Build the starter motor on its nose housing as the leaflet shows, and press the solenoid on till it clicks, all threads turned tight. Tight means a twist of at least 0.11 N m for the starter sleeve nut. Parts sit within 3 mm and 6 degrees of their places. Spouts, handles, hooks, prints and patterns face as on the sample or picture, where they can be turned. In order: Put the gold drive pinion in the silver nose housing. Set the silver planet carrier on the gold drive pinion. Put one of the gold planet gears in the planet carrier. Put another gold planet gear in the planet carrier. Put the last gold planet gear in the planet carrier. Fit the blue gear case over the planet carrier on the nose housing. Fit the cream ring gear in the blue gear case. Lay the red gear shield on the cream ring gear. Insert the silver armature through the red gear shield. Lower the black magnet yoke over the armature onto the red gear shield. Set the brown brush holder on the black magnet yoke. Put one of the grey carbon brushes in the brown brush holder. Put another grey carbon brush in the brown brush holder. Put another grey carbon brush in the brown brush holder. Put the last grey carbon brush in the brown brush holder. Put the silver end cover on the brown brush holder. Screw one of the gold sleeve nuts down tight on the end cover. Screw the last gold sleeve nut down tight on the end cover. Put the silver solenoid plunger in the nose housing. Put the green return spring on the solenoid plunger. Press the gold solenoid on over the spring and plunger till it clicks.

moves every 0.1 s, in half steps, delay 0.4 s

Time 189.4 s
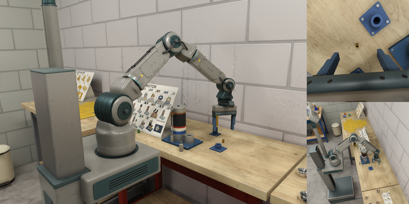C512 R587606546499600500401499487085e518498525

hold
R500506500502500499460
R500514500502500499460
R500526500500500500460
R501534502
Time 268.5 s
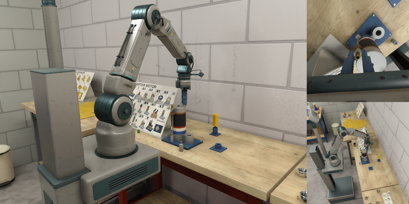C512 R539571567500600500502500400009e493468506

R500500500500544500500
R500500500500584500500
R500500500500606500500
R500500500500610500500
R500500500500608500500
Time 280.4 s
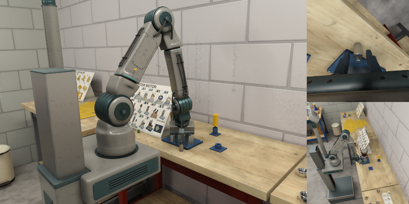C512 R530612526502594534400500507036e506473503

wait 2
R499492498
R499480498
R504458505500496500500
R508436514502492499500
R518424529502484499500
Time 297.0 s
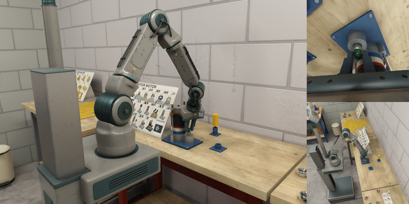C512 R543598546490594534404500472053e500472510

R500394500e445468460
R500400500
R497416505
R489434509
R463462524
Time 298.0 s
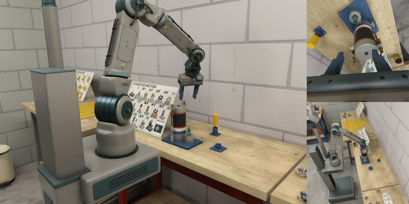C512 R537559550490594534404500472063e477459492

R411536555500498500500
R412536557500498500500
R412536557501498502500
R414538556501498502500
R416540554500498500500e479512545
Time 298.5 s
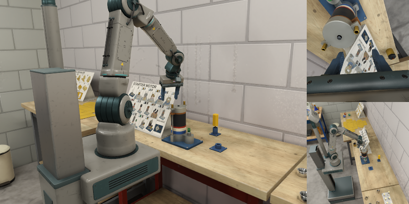C512 R512566566490594533405500470063e472459494

R414540556500498500500e476516550
R412540557500496500500e476518550
R416540554e477522551
R416540554e473524552
R416542554501498502500e468528553
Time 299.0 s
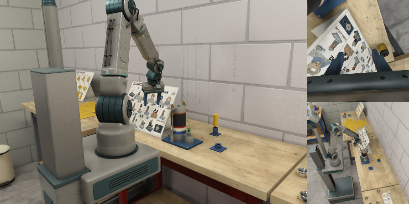C512 R489577582489594532405500468063e468462505

R416542554e466530553
R422538549500498500500
R434532542
R448526534
R465518523
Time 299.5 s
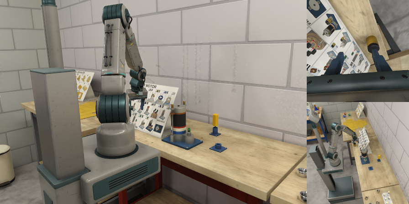C512 R466588596488594532406500466063e460469519

R478510515
R489504506
hold
hold
hold
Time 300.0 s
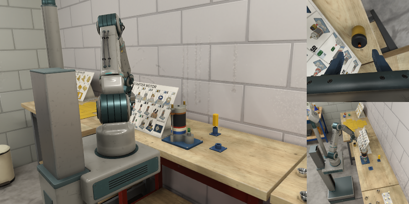C512 R454594604488594532406500466063e453474527

hold
R500508500500498500500
R502518499
R502534499
R502546499
R500554500
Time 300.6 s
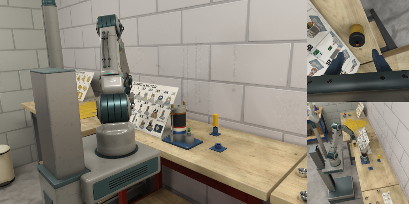C512 R453595605488594532406500465063e453475528

R500554500
R500546500
R502536499
R502524499
R499514498
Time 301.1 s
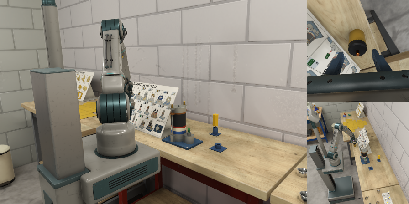C512 R453607605488594532406500465063e457480535

hold
R500502500
hold
R500500500
R500498500500500500460
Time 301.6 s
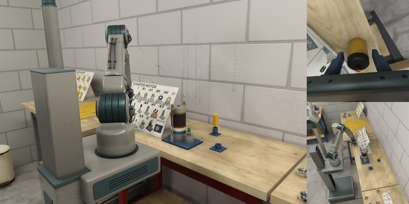C512 R453613605488594532406500465063e460484538

R500498500500500500460
R500500500500500500460
R500500500500500500490
R500498500500500500490
R500486500500500500490
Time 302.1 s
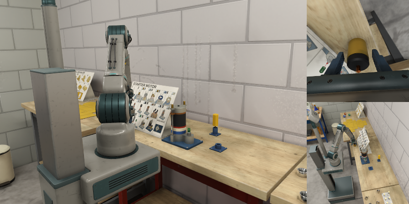C512 R454613605488594532406500465046e460484538

R502470499
R506440495
R514416489
R528402480e486446434
R543402471e497446428
R555406466502498499500e511450427
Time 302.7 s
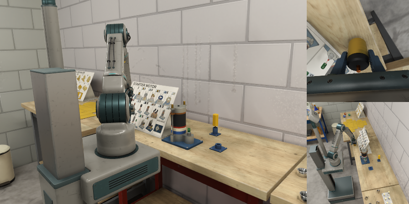C512 R454604604488594532406500465045e458480535

R563412460e520456428
R570418457500498500500e524462430
R574424451
R578430451
R580434449500498500500
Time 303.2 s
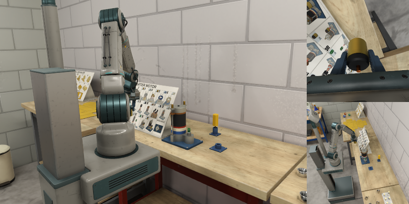C512 R465582597488594532407500464045e458467516

R581438448
R583442447500498500500
R584444446
R586448444500498500500
R588452443
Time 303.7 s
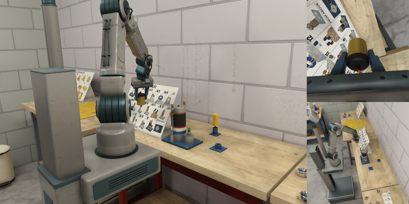C512 R485564584487594532407500463045e465459499

R590456443500498500500
R590460443
R591466441499498498500
R592474439
R592486439500498500500
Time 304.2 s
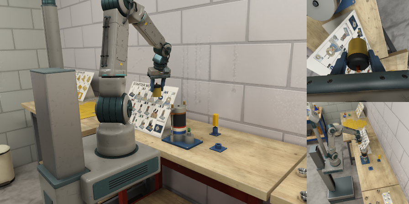C512 R510550567486594532408500461045e469457488

R591508441500498500500
R584530446500498500500e531512539
R564562459
R541586475
R519604485
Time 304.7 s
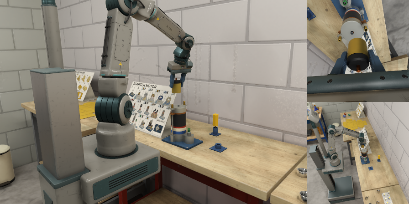C512 R535548551486594531409500459045e474457488

R505608493
R499608498
R499604498
R499588498e538534544
R499568498
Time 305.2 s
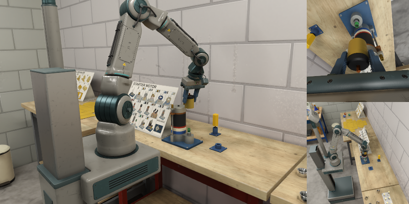C512 R542573546486594531409500459045e485463502

R497546500
R499528498
hold
hold
hold
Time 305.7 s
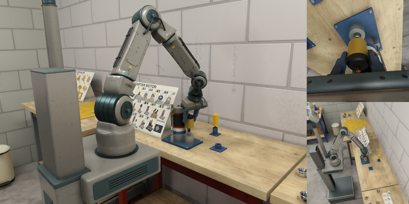C512 R542592547486594531409500459045e495471512

R500498500
hold
R500502500
R498506501
R498510501
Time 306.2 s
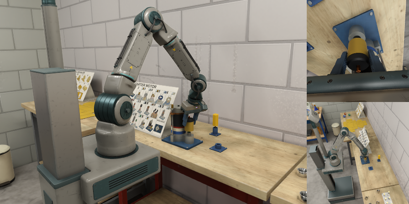C512 R542593546486594531409500459045e496472512

R500508500
R502508499
R502508499
R500508500
R499508498
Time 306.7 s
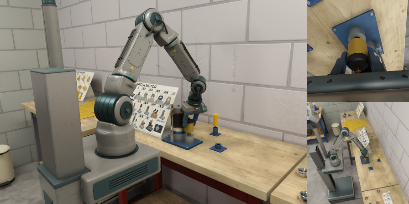C512 R542596547486594531409500459045e497473513

R499508498
R500508500
R500508500
R499508498
hold
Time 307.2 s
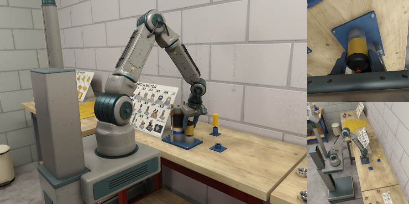C512 R542599547486594531409500459045e498474514

hold
hold
R500508500
R500510500
R500514500
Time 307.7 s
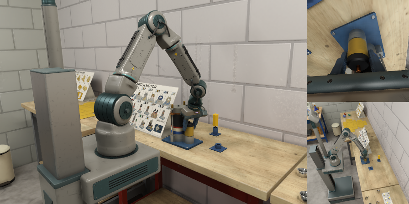C512 R542600547486594531409500459045e499475514

R500518500
R500522500
R498524501
R498528501
R498532501
hold
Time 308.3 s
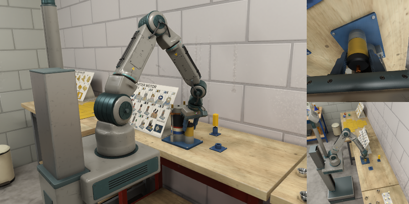C512 R542600547486594532409500459045e500475515

R498532501497500500500
hold
hold
R498524501
R498518501
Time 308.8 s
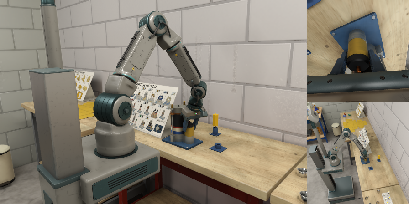C512 R542601547486594532409500459046e501476514

R498512501
R498508501
R498502501
R498496501
hold
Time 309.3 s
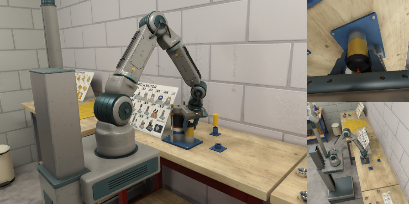C512 R542601547486594532409500459045e501475514

hold
hold
hold
hold
R500498500500500500500
hold
